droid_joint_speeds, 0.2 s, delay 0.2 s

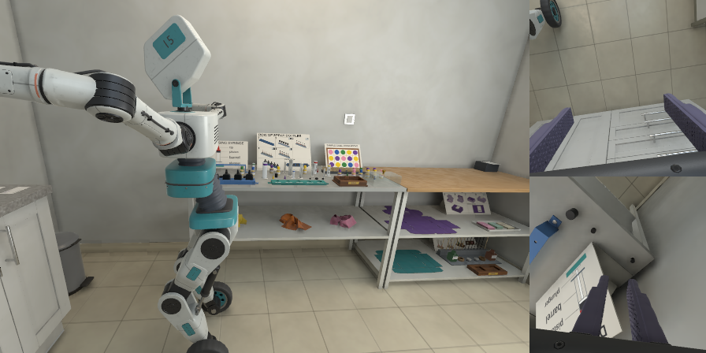R joints 51 115 -56 73 -91 97 -74, 132 -770 194, -24 -17 -96, 58 -82 0, 27. L joints -12 115 10 72 114 -95 -12, 386 600 244, 0 0 -100, 0 100 0, 128. Torso joints 320. Base. Camera -174 1085 469, -10 -96 -28, -100 9 4

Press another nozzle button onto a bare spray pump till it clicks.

[-0.20, -0.17, 0.18, -0.62, -0.19, -0.13, -0.61, 0.79, -0.01, 0.00, 0.00, -0.01, 0.00, 0.00, -0.01, 0.00, 0.000, 0.002, 0.000, 0.00]
